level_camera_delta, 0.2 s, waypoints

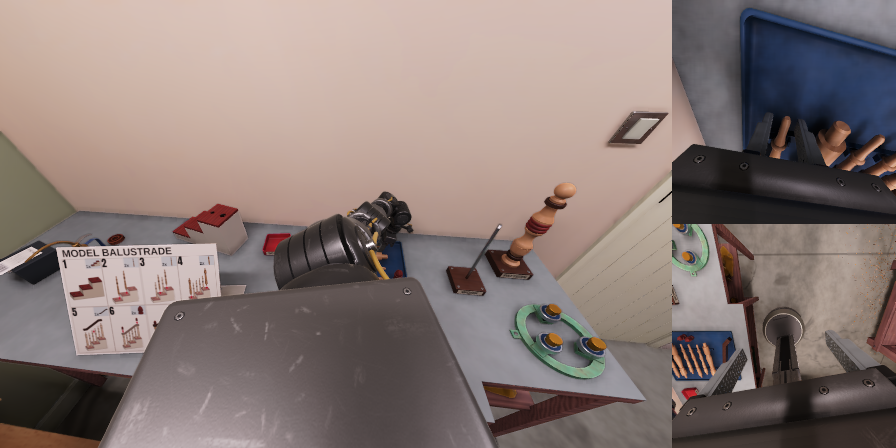R 404 195 -145, 0 100 0, 12 0 -99, 110. L 195 737 692, -26 97 3, -11 0 -99, 32. Base. Head 83 41. Camera 760, 0 65 76, 100 0 0

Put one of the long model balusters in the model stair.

R500500500 L500500500500500500468 B500500500 E499500
